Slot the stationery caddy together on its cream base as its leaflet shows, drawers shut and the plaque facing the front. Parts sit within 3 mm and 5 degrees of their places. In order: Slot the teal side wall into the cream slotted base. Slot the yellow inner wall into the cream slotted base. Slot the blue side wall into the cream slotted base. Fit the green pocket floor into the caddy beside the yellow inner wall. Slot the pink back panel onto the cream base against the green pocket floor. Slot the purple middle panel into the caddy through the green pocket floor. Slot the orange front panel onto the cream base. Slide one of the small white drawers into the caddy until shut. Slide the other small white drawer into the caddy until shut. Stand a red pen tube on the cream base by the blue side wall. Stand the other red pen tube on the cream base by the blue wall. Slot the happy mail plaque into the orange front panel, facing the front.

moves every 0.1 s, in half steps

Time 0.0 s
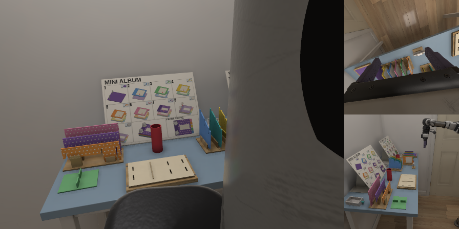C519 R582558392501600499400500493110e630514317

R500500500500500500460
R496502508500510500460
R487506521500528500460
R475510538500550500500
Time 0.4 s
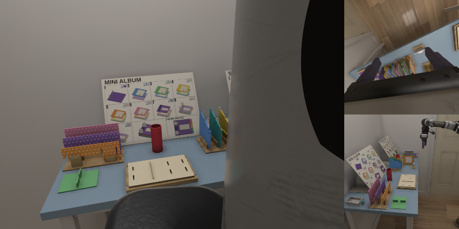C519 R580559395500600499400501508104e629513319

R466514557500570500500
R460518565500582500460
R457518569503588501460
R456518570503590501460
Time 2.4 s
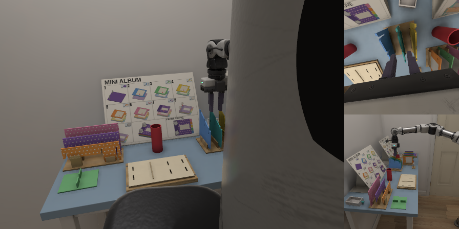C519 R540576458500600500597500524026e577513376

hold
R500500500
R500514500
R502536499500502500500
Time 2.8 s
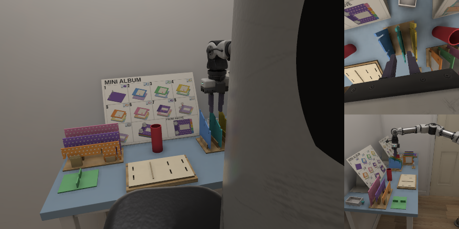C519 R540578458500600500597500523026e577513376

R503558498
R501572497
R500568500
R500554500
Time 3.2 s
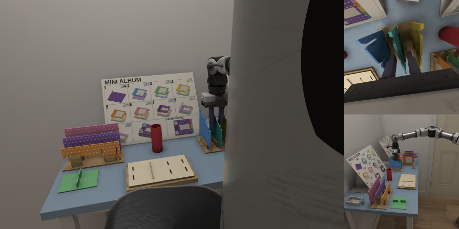C519 R541592458500600500597500522026e579519377

R500532500
R500512500
hold
R500500500500500500474
hold
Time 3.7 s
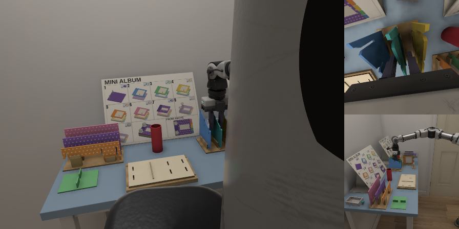C519 R541595458500600500597500522026e579522377

hold
hold
hold
hold
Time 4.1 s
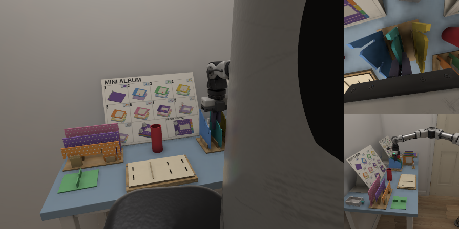C519 R540595457500600500597500522004e579522377

hold
hold
R502476499
R502446499
R502412499502500499500
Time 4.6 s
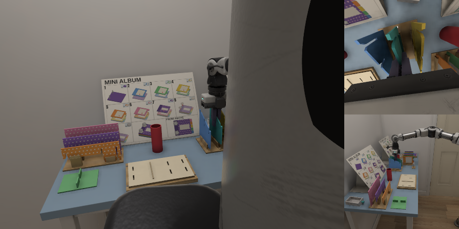C519 R541591457500600500597500522003e579519376

R502392499
R500390500
R497402499
R495426496
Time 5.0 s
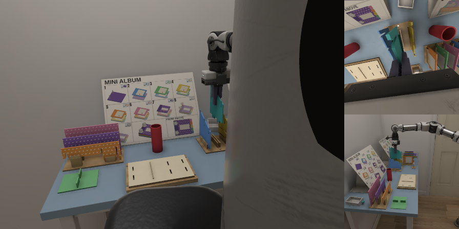C519 R541566457500600500598500522003e577509374

R487446492
R464460476
R441468458
R417488440e509490492
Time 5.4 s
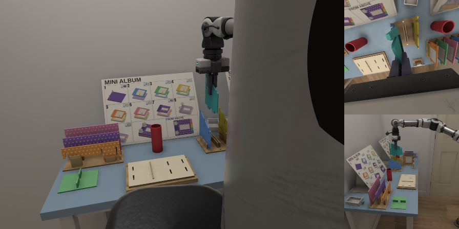C519 R534557452501600501598499522003e576503372

R403510430498500501500e509516503
R399528428e502518506
R399534428e490508507
R398538426
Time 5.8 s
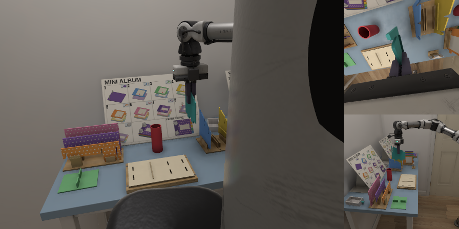C519 R512561437500600501598499522003e576505373

R399544428
R403548430
R404550432
R404552432498502501500
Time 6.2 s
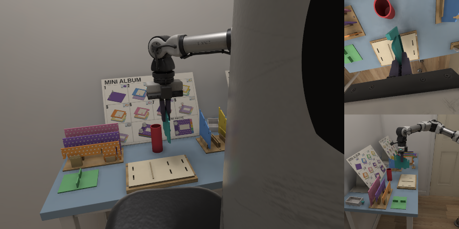C519 R493570423500600501598499522003e568506376

R406554431
R408556434
R418554442
R440544456
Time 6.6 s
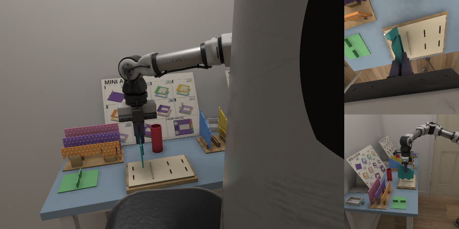C519 R471583407500600500598500521003e556510380

R462532472
R482516488
hold
R500500500
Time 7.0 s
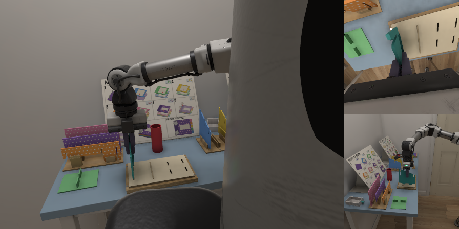C519 R465588403500600500598500521003e552512381

hold
hold
R499502503502498499500
R497506507
R499508506
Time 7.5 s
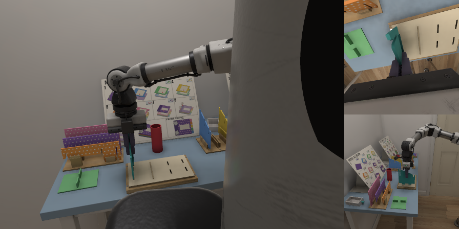C519 R465589404500600501598499522003e551513381

R499506503
R500506500
R500506500
R500506500
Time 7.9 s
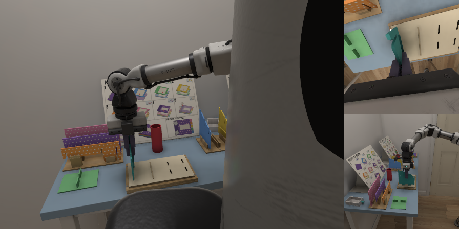C519 R465590404500600501598499522003e551513381

R500506500
R500508500
R500508500
hold
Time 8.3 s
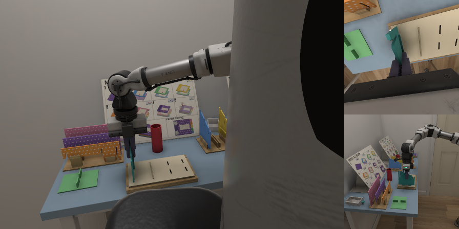C519 R465592404500600501598499522003e551514382

R500502500
hold
hold
R500504500
R500508500
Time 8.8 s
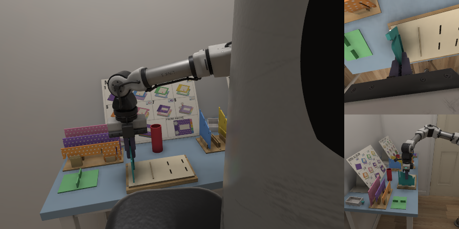C519 R465592404500600501598499522003e551514382

R500510500
R500506500
hold
hold
R500500500500500500518
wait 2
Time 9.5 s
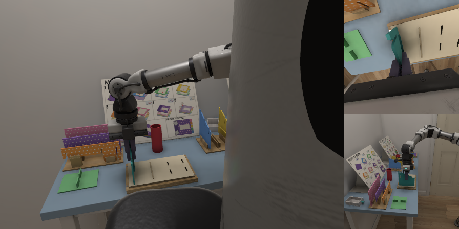C519 R465593404500600501598499522003e551515382

hold
hold
hold
hold
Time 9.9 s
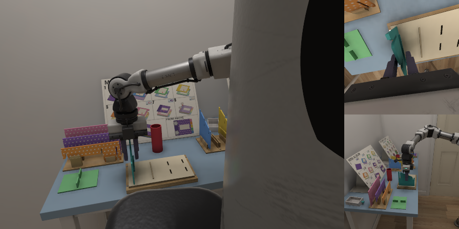C519 R465593404500600501598499522021e551515382

hold
hold
hold
hold
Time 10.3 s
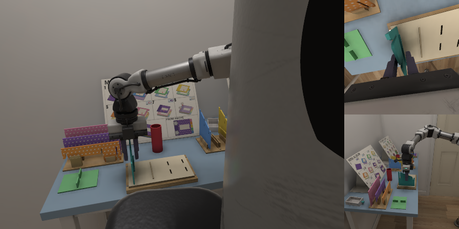C519 R465593404500600501598499522021e551515382

R500478500
R500452500
R500422500
R499408498
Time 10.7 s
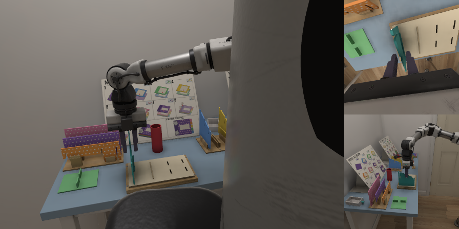C519 R465584404500600501597500522021e551510380

R499422498
R502446499e501490497
R501474502e504506502
hold
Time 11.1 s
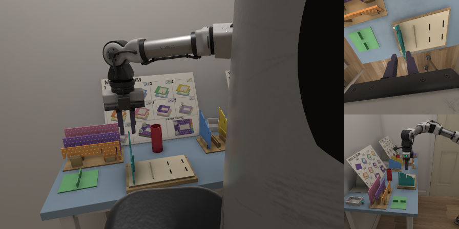C519 R465571404500600501598500522021e552507379

R500500500
hold
hold
B507498500
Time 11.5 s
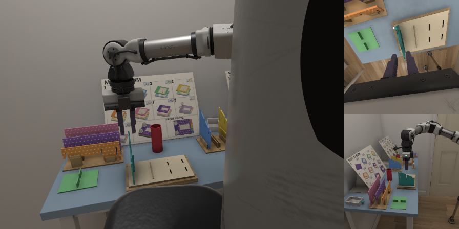C519 R465571404500600501598499522021e552507379

B519494500
B532489500
B543485500
B551482500
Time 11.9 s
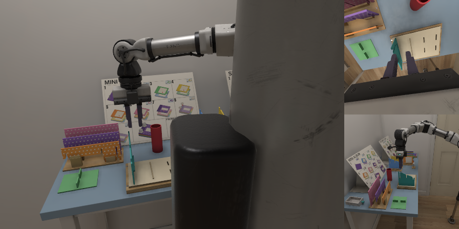C519 R469571420500600501598499522021e555507392

B556480500
B558480499
B556480499
B551482500
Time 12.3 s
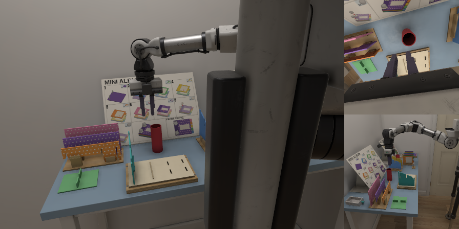C519 R477571446500600501598499522021e562507417

B543485500
B533489500
B521493500
B509497500
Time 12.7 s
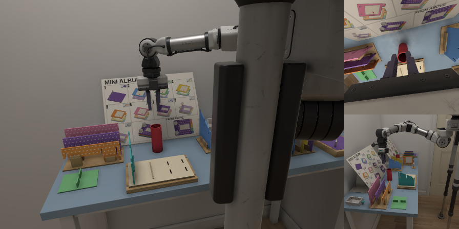C519 R480571459500600501598500522021e567507433

hold
hold
hold
hold
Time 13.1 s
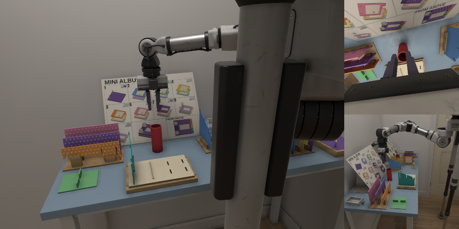C519 R480571458500600501598499522021e567507433

hold
hold
R522498500500500500504
R549496501
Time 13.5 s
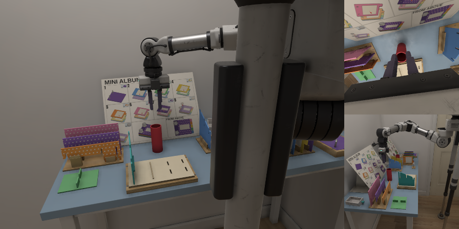C519 R483571459500600501598499522022e568506433

R580494502
R605492502e598516485
R616492502e608524478
R622496503e608514467
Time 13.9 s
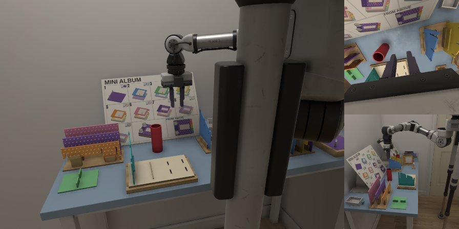C519 R506569459500600501598500522025e588508429

R624498502
R622500503497498499500
R623506504
R622512503
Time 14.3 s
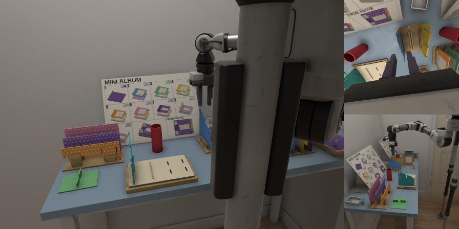C519 R533570460500600500597500523025e610510419

R612522502
R598530502
R566536502
R534534501
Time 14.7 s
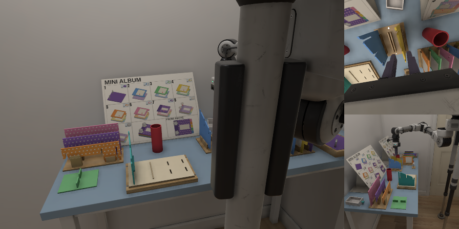C519 R551576460499600500597501523025e624513408

R512522499
R503506501
hold
hold
R497518502
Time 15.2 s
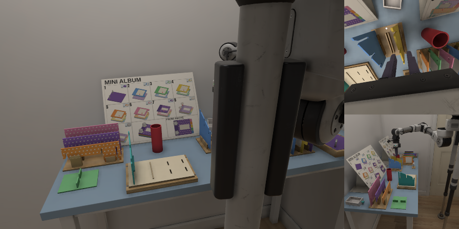C519 R552578460500600500597500523025e625515407

R495538503
R497554502500502500500
R498562501
R499554498
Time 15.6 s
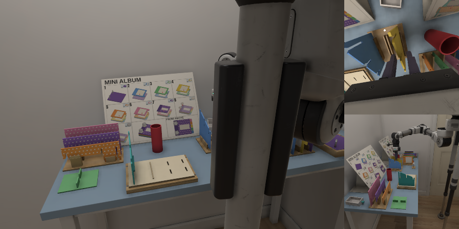C519 R551589460500600500598500522025e625519409

R500538500
R500520500
hold
hold
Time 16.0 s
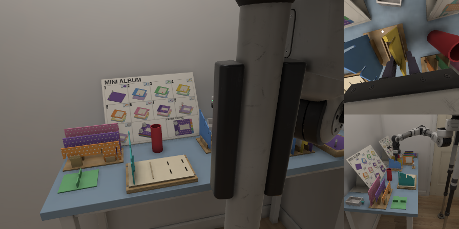C519 R551594460500600500598500522025e625522410

R500500500500500500474
hold
hold
hold
hold
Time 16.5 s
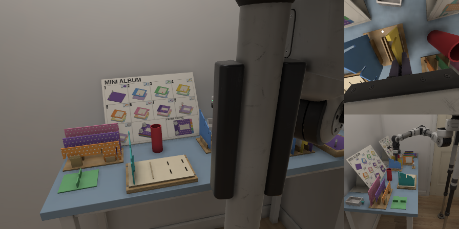C519 R551594460500600500598500522003e625522410

hold
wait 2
R500476500
R500452500
R501446497
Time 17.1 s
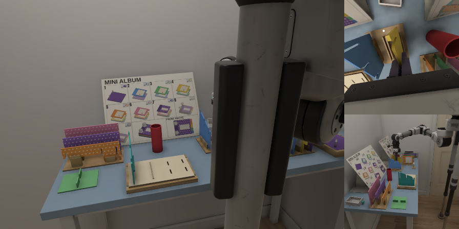C519 R551591460500600500598500522003e625519409

R500452493
R499450474
R499446448e516476473
R494454415
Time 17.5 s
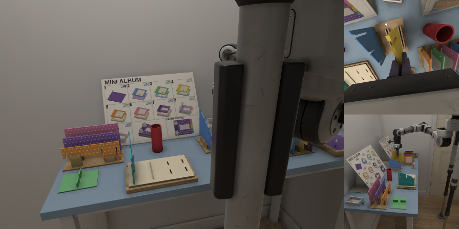C519 R551578454500600500598500522003e627514405

R484470390
R472486379
R458498379
R437508391
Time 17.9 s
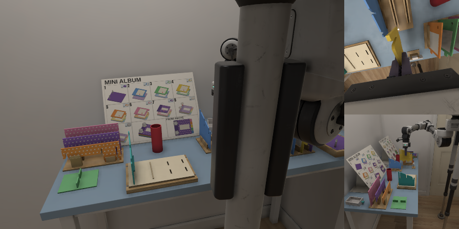C519 R545573430500600501598500522003e630508399

R420516405
R401524424e423498583
R389528442e398526607
R382530463e378526605
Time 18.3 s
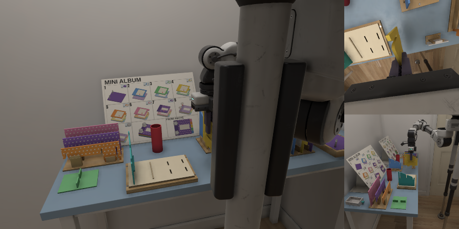C519 R525578413500600501598500522003e614508415

R379530480498500501500e367512589
R383528494e370506568
R397528504e385510548
R428526507e423514529
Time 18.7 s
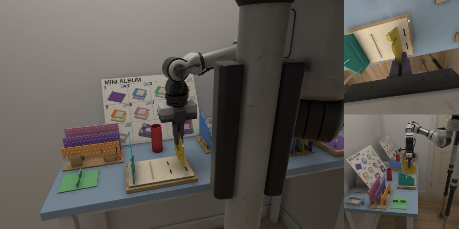C519 R500585410501600500598499522003e587510431

R461522507
R483514504
hold
hold
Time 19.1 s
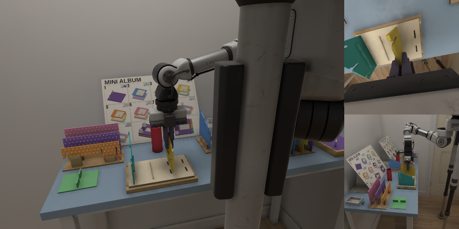C519 R495588411500600500598500522003e581512433

hold
R498504501
R496510501
R494510499502500499500
R497508499
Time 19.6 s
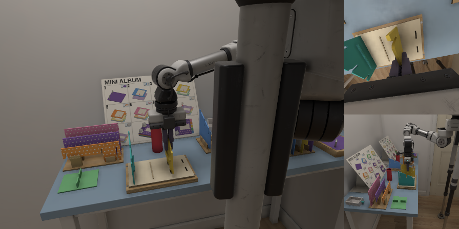C519 R494589411500600500598500522003e580512433

R500506500
R502506499
R500506500
R501508502
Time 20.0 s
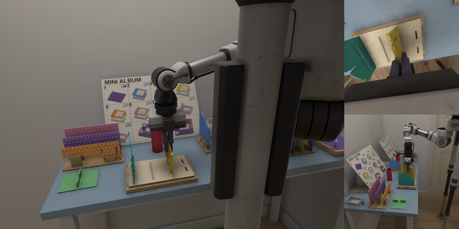C519 R494591411500600501598500522003e579513433

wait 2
R500500500
hold
R500502500
R500506500
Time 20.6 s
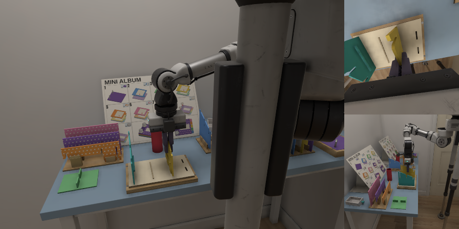C519 R494592411500600501598500522003e579513434

R500508500
R500508500
R500506500
hold
